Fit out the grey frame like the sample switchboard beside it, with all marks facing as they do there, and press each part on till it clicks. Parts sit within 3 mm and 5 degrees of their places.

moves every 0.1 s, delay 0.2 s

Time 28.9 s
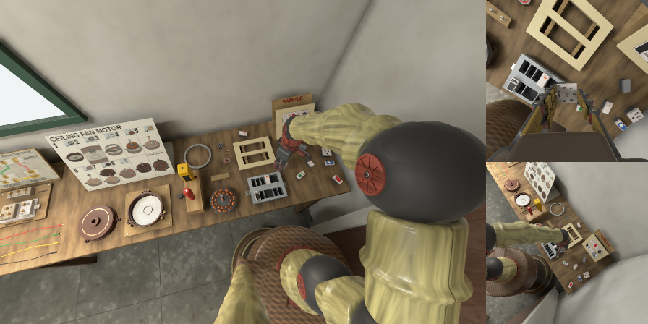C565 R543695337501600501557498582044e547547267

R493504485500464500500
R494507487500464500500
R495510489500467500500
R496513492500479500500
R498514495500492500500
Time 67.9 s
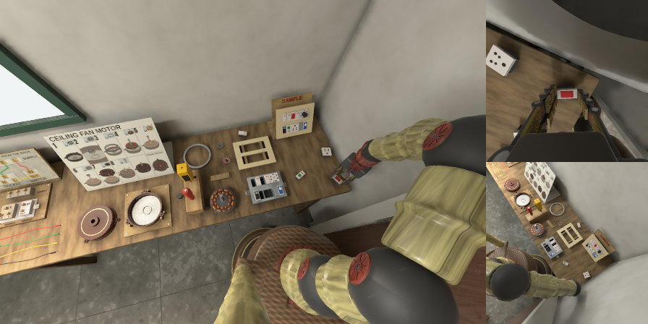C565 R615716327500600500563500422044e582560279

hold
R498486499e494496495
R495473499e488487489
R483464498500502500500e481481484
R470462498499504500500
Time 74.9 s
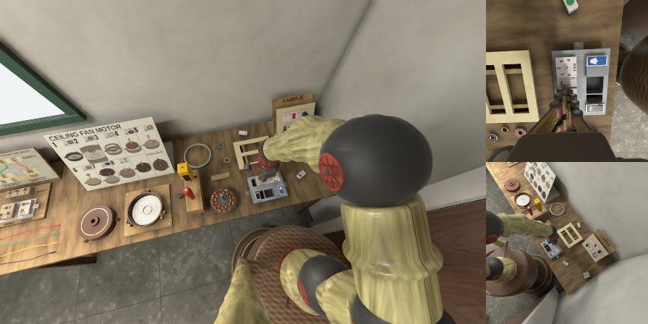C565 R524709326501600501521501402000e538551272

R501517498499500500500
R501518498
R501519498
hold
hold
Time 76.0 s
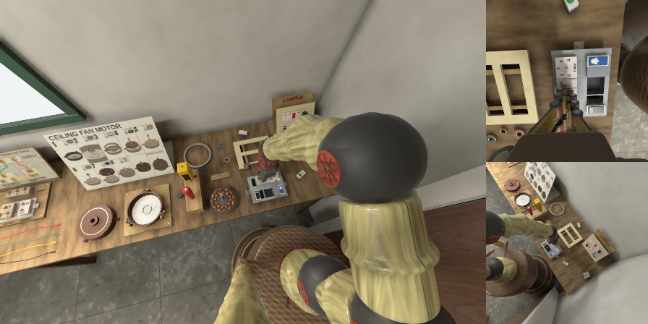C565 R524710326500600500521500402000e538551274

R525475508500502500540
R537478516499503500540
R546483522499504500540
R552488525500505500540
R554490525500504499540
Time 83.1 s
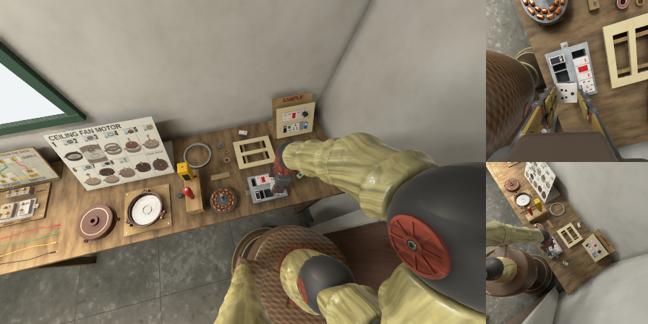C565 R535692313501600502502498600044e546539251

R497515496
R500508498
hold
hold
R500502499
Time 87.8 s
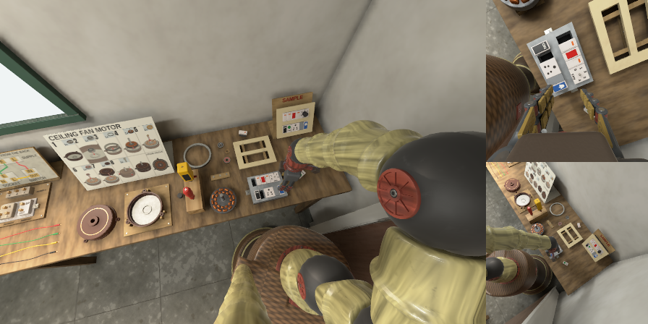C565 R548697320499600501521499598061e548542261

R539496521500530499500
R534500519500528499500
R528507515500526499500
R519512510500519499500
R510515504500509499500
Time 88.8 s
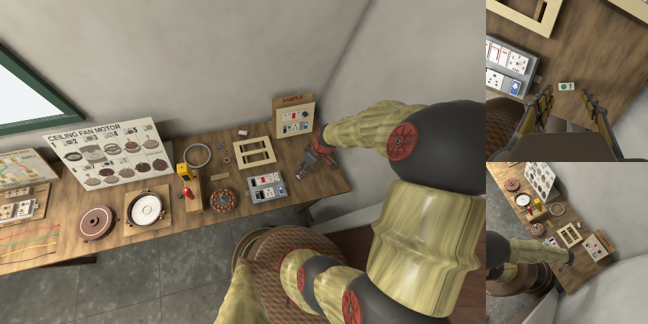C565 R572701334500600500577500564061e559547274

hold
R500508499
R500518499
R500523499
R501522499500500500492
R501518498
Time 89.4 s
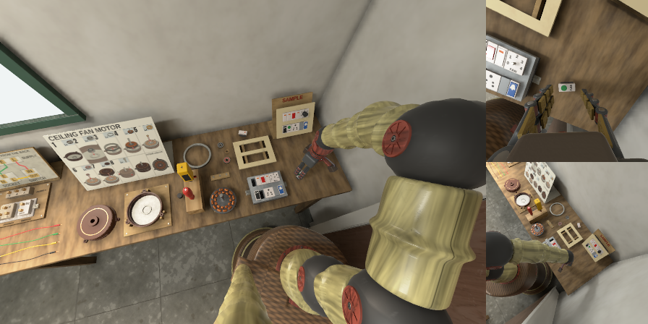C565 R571704334500600500577500564061e559550277

R500513498500500500473
R500505498
hold
R501498499
hold
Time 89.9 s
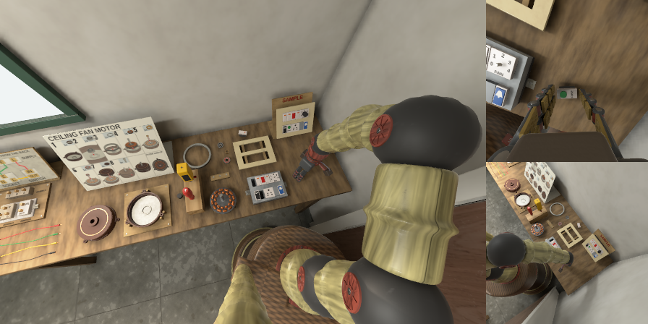C565 R571715333500600499577500564050e560555283

hold
hold
hold
hold
hold
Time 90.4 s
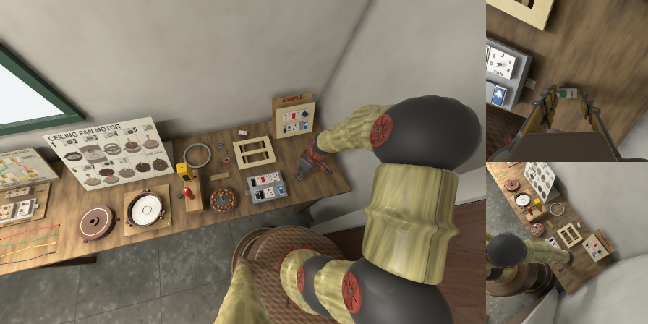C565 R571715333500600499577500564044e560555283

R499486498
R497473497501502500500
R490465494501510500500
R483464488500520501500
R476469486499528501500
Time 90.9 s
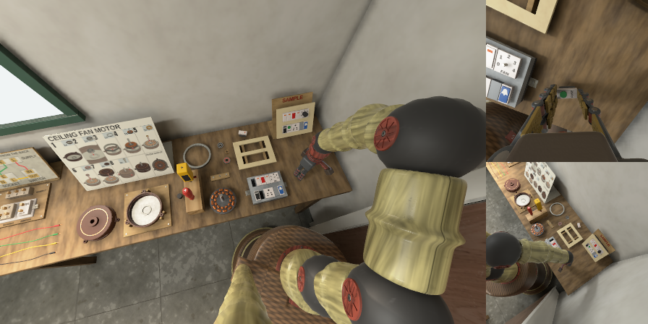C565 R571709333500600500578500563044e559551278

R472477485499533501500
R470484484500535501500
R469488483500536501500
R468491481499536501500
R468493481499536502500
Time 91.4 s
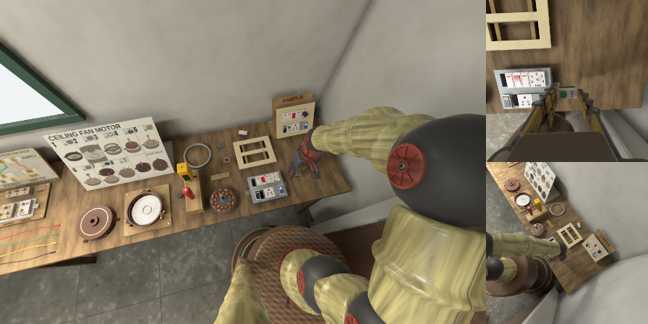C565 R558695327500600501599500515044e552542264

R468495481500536502500
R469497482500536501500
R470499482500536501500
R470500483500535502500
R472502484500535502500
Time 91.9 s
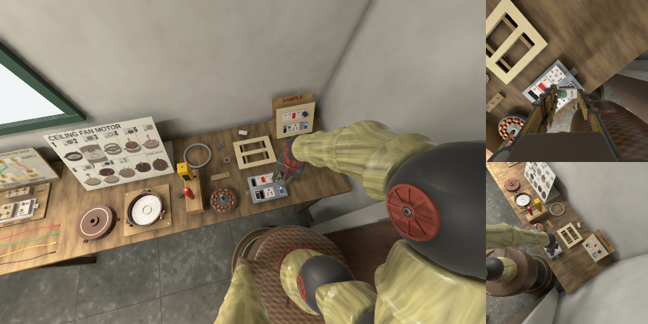C565 R540692317500600501587500450044e547539256

R475505485499535502500
R478510487499534502500
R482513489500530502500
R489515493500519501500
R495514496
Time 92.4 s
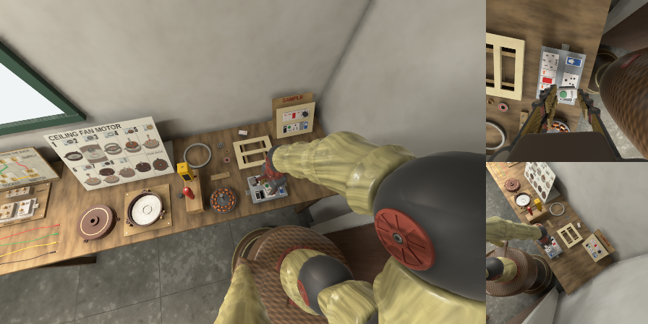C565 R526695310499600501538501408044e542539254

R499508498
hold
hold
hold
R500503498
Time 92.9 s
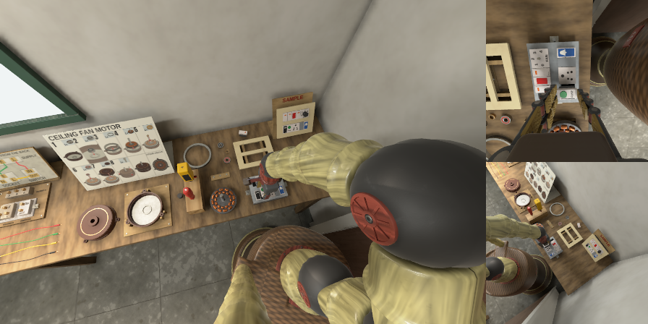C565 R523701308499600501522501402044e540541258

R500507498499500500500
R500508499
R501508500
R501507499
R501506498
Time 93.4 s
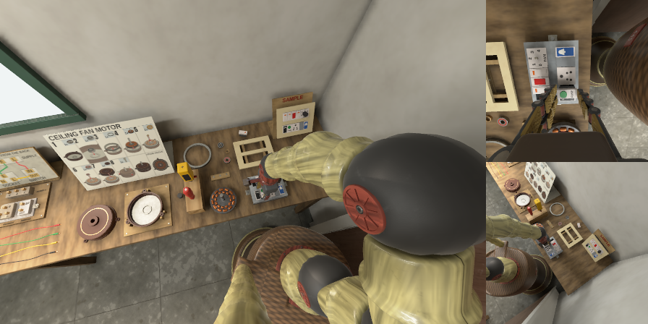C565 R523704308499600500522500402044e539543261

R500506498
R500506499
R500504499
hold
hold
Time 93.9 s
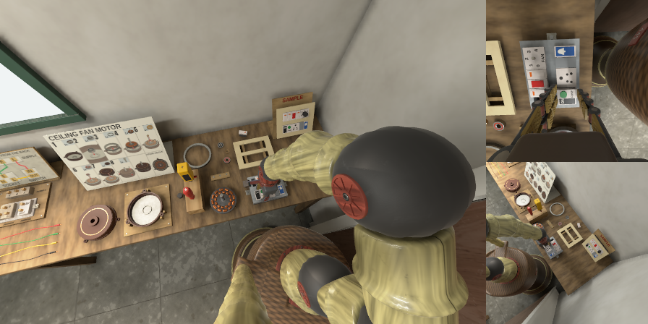C565 R523708308499600500522501402044e538545265

hold
R501500498500500501510
R501500498499500501509
hold
R500500498500500500500
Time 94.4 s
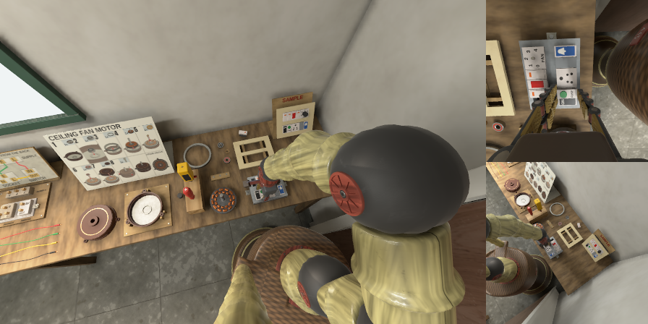C565 R523709308498600500522501402044e538545265

hold
hold
R501497499
R501492499500500499500
R501487499
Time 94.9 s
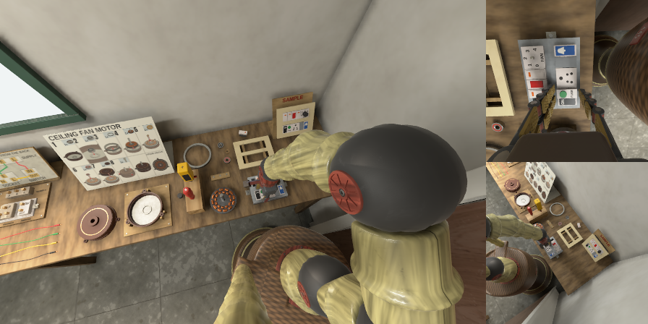C565 R523709308498600500522500402053e538546265

R500489498501500499500
R500494498501500499500
hold
hold
hold
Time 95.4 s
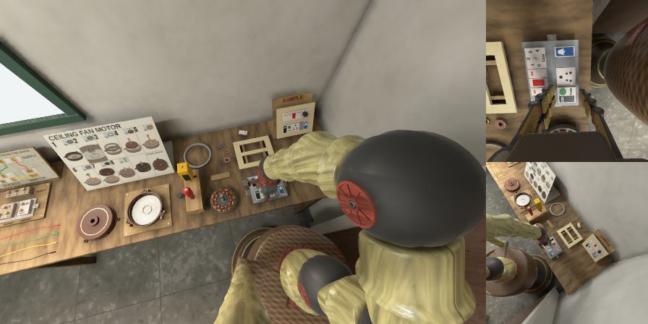C565 R523705308500600501522501402053e538543262

R501498499500500500460
R501498498500500500460
R501498498500500500460
hold
R500499499500500500460
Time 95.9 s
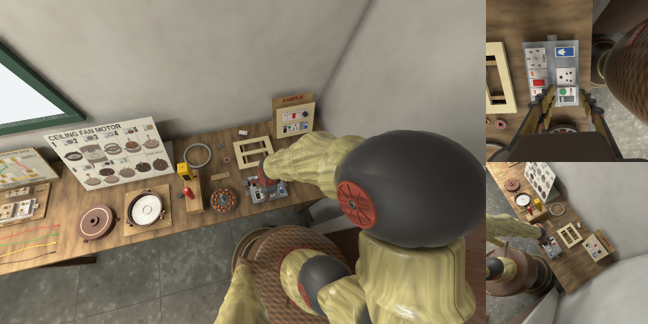C565 R523705308500600500522500402052e538543262

R500499499500500500460
R500498499500500500467
hold
hold
R501499499
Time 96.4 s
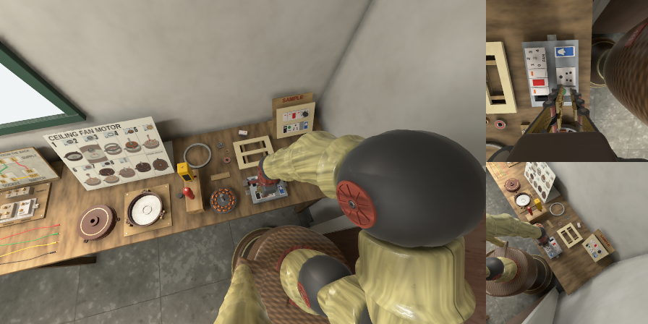C565 R523705308500600500522500402011e538543262

hold
hold
R500502499
R501507499
R501511499
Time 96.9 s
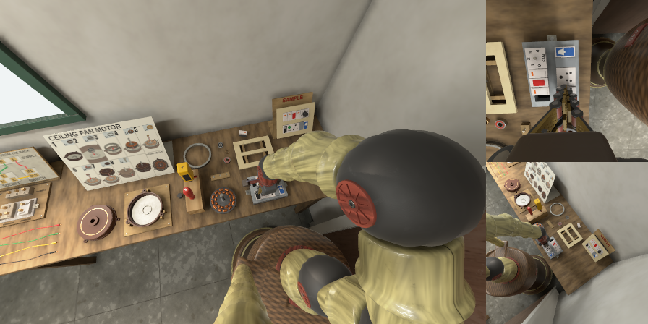C565 R523705308500600500522500402000e538543262

R501510499
R501511497
R501517497
R501520497
R501520497
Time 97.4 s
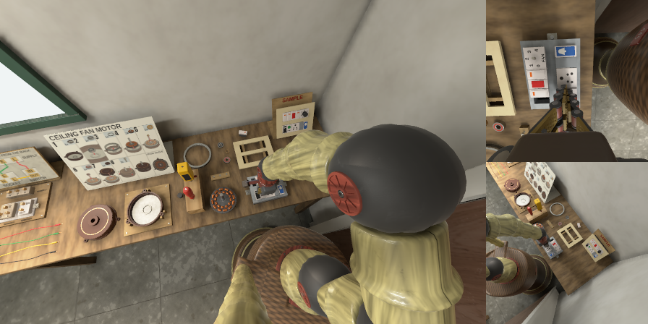C565 R522709309500600501522501402000e537546266

R500500501500500500510
R500500501500500500505
hold
hold
hold
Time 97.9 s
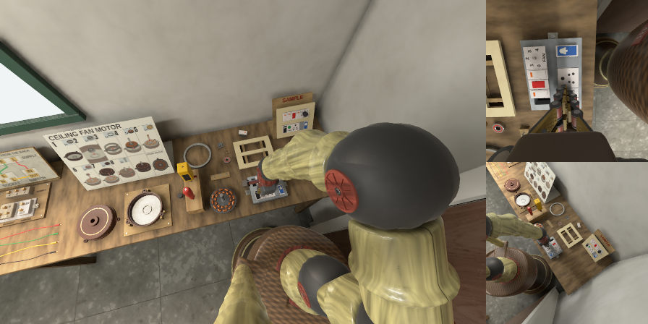C565 R522709309500600501522501402000e537546266

R501500497
R501498498
R501494498
R500487501500499500540
R498480508500498500540
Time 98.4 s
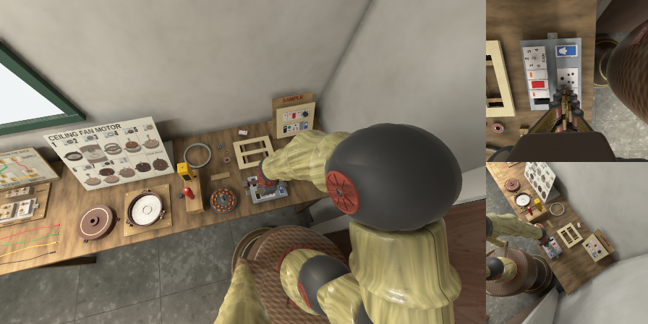C565 R522709309500600501522501402000e537546266

R495478520500494500540
R491481536500486500540
R488485549500480500540
R486489555500478500540
R485492557500478500540
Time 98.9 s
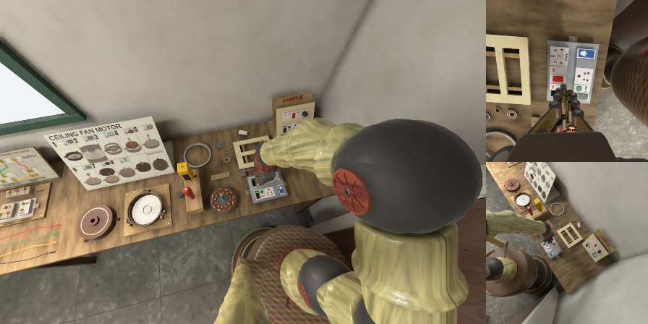C565 R519700321500600501537501407000e538543266

R486493558500478500540
R486494557501478500540
R486494557501478500540
R485495558501477500538
R485496558501477500500
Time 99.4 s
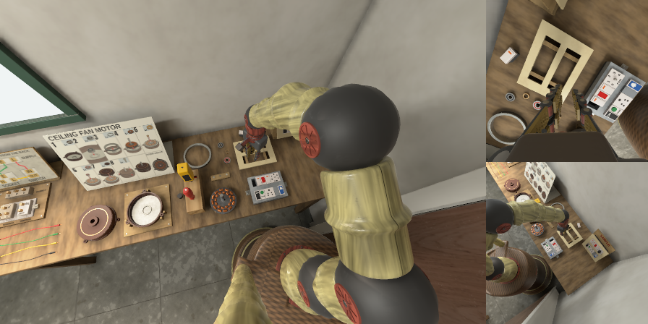C565 R512697349500600500569500427023e533550282

R486498555501477500500
R487499551501477501500
R489501545501478501500
R491505537501480500500
R494510526501485500500
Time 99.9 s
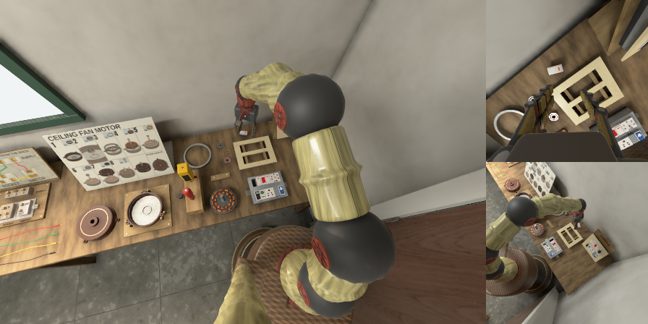C565 R504696383500600499595500468061e528562301

R496513514502492501500
R499511505
R500504499501500500500
hold
hold
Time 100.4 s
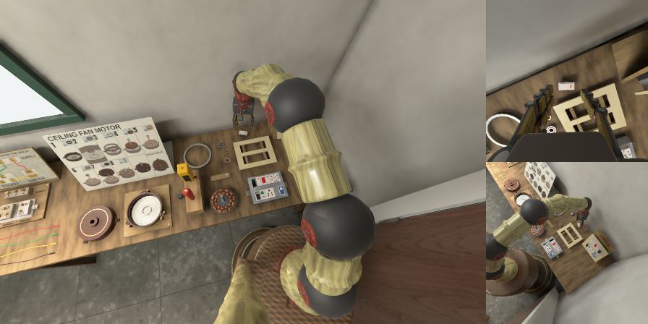C565 R502702394500600500599500486061e526572310

hold
R501508500
R501517500500501500500
R501522500
R500519500501501501492
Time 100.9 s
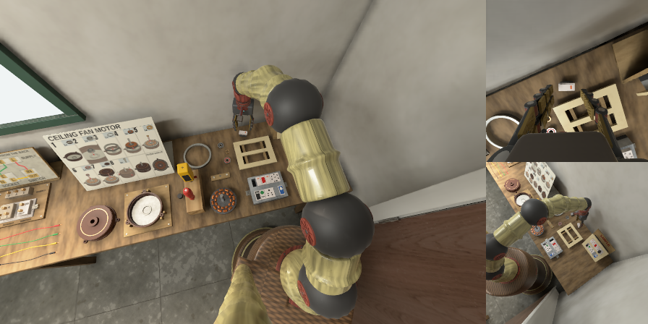C565 R501705394500600500599500485061e525573311

R500516498
R501510498500500500473
R501504499500500500500
hold
hold
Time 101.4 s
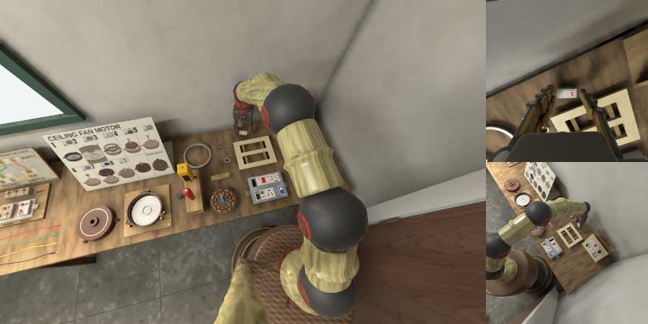C565 R501714394500600500599500484053e525580315

hold
hold
hold
hold
hold
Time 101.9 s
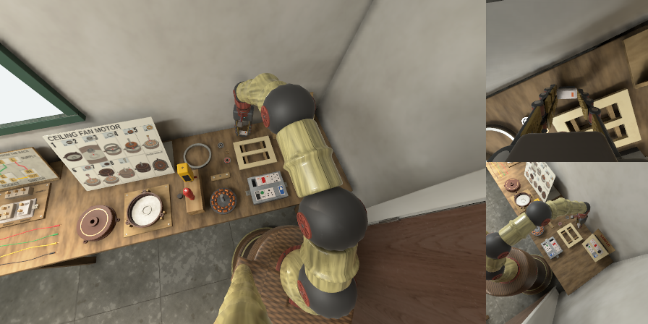C565 R501715394500600500599500484044e525580315

hold
R501485497
R501471493500499500500
R503462483500490500500
R505462472500481500500
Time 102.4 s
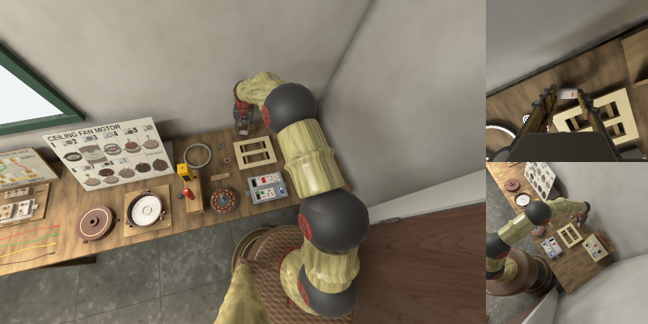C565 R502711393500600500599500484044e525578313

R507467463500473500500
R508476456499468499500
R509484453499466499500
R509488452499466499500
R509491452499466499500
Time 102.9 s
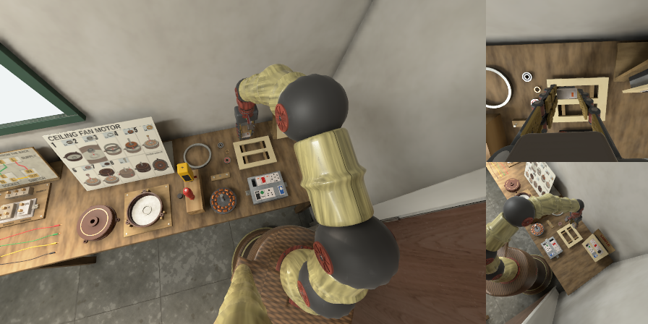C565 R504696379500600501597500523044e528561299

R510493451498465499500
R510495451498465500500
R509497451499465500500
R509499452499465499500
R509500454499466499500
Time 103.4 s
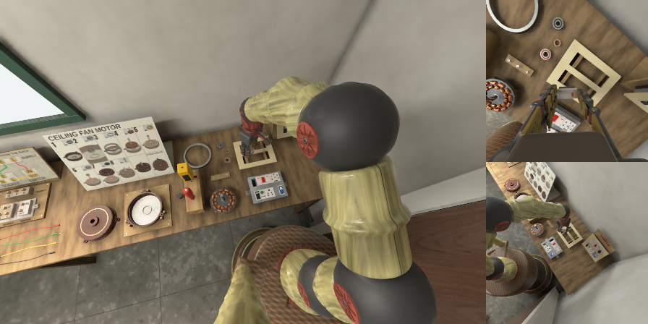C565 R509692350500600500558500581044e532549282

R508503458499466500500
R507507461499466500500
R506511468499469500500
R505516475499474499500
R503518484499485500500
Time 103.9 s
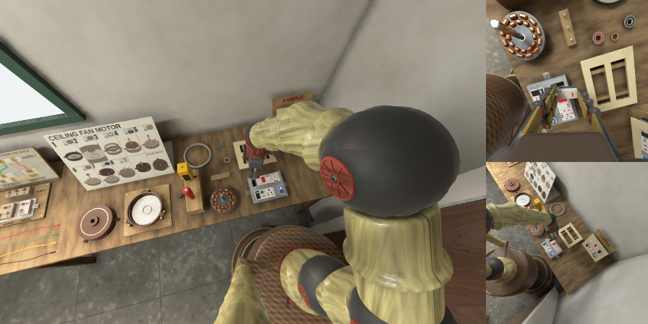C565 R513694330501600501503499600044e535543269

R502516492
R502508497
R501501499
hold
hold
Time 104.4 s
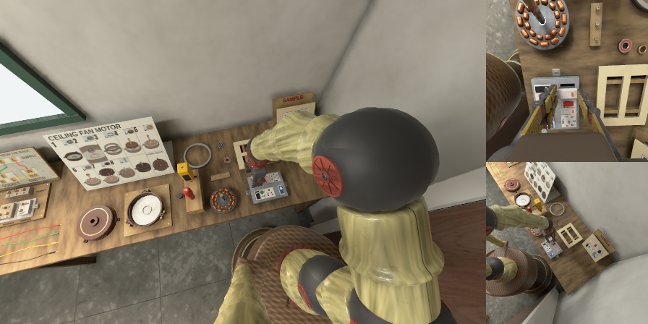C565 R514702322501600500478501598044e534545270

R499501499
R498504500
R499505500
R500505499
R501506499
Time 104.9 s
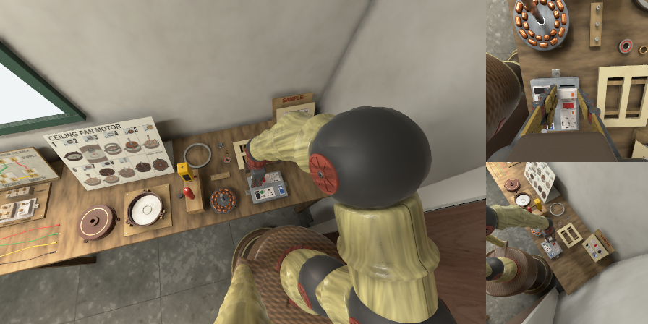C565 R513704323501600500478501598044e533546271

R501506499501500500500
R500506499
R500506498
hold
hold
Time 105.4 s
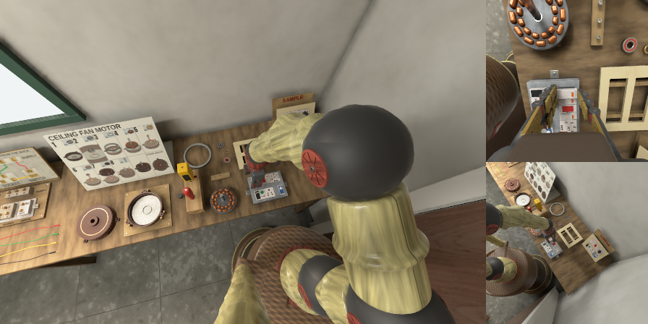C565 R513708323501600500479500598044e532548274

hold
hold
R500501498500500500510
R500500498500500500509
hold
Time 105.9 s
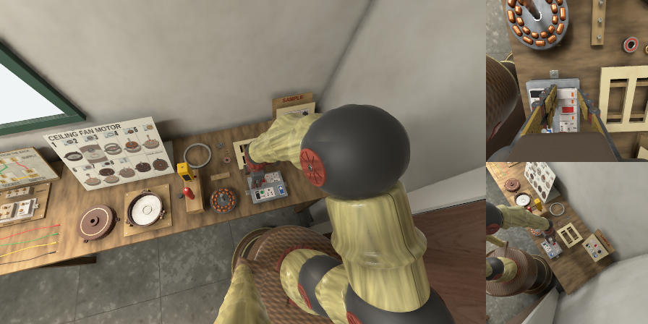C565 R513708323501600500479500598044e532549274

hold
hold
R501499499
R501497499
R501492499
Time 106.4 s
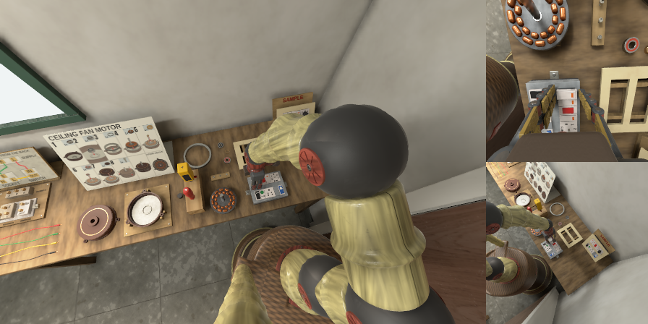C565 R513709323501600500479500598053e532549274

R501487499500500501500
R501488499
R501493499500500501500
hold
hold
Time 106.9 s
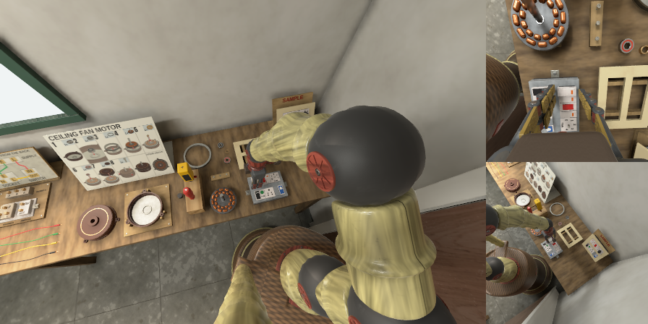C565 R513705323500600500479500598053e533547272

hold
R501498499500500500460
R501498499500500500460
R500498499500500500460
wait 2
R501499499500500501460
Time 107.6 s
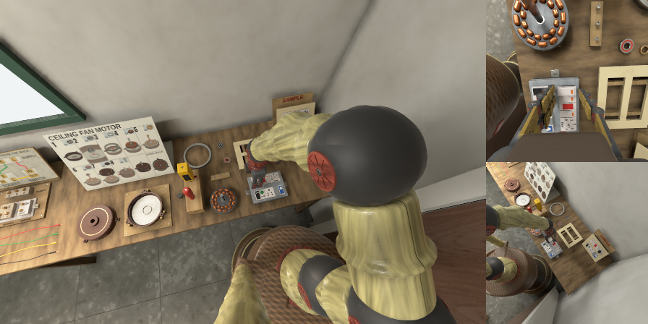C565 R514705323500600500478500598053e533547272

R501499499500500501460
R501498499500500500463
hold
hold
hold
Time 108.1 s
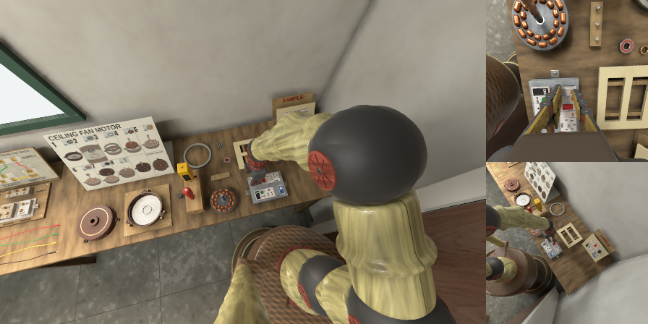C565 R514705323499600500478500598024e533547272

hold
R501502498
R501508498
R500512499
R500511499
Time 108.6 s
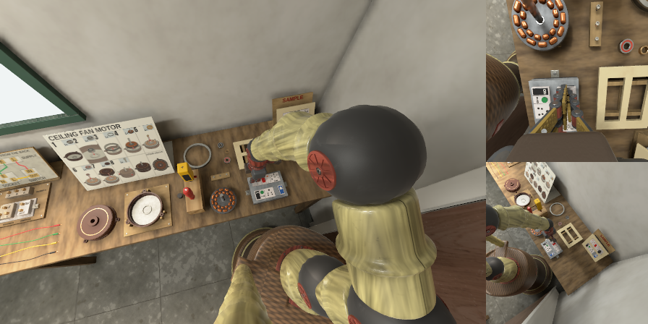C565 R514705323500600500478500598000e533547272

R500512498
R500516498
R500518498
R499500501
hold
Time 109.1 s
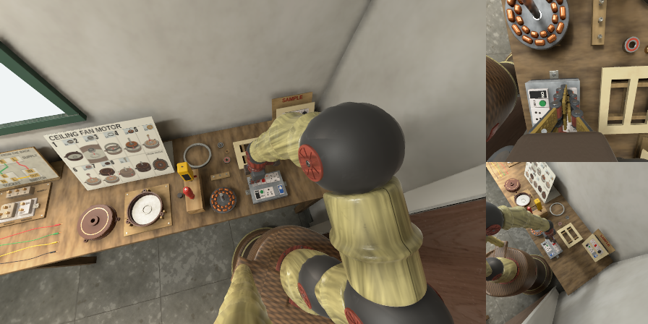C565 R513710323500600500478500598000e531549276

hold
hold
hold
R501495498
R501491499500500500530
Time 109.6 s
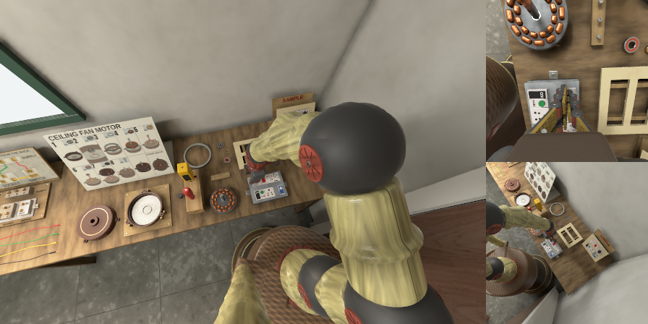C565 R513710323500600500478500598000e532549276

R501483505
R502479512
R502480526
R502485539
R502489550
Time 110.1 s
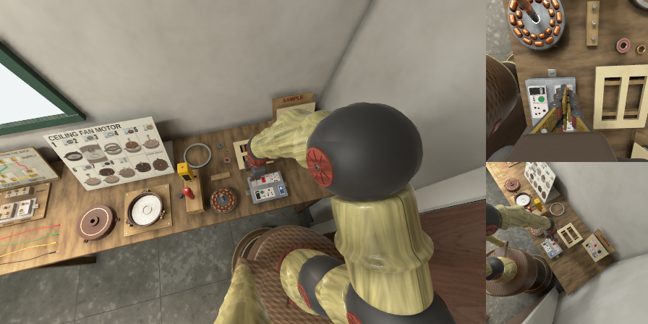C565 R514704326500600500478500598000e534547273

R503492554501500500500
R504493551
R503494544
R502499536
R502504529
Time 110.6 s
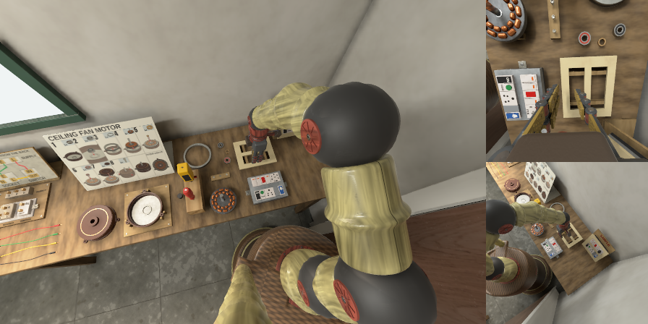C565 R515699352500600499478500598036e534551285

R502509517
R501511507
R500507500
hold
hold
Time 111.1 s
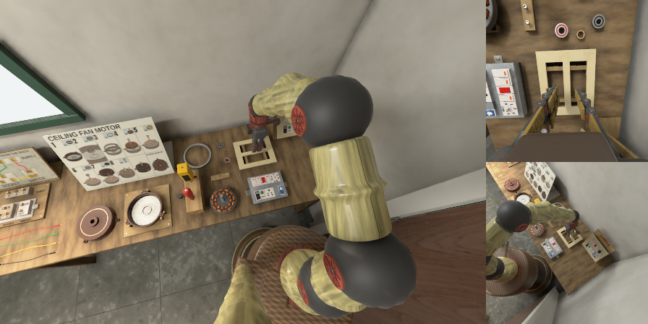C565 R516702365500600500478500598036e533557294

hold
R501508499
R501517499
R501521499
R500520499500500500491
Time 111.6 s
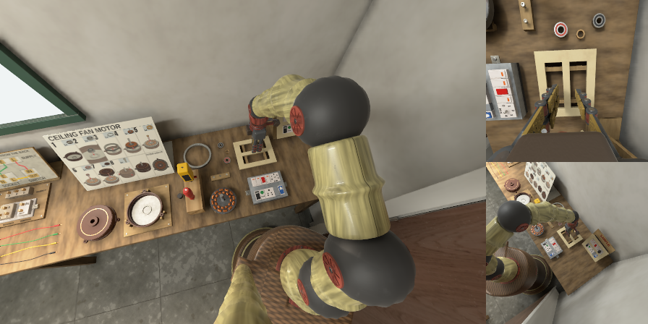C565 R516703366500600500478499598036e533558296

R500516498
R500511498501499500476
R501505499
hold
hold
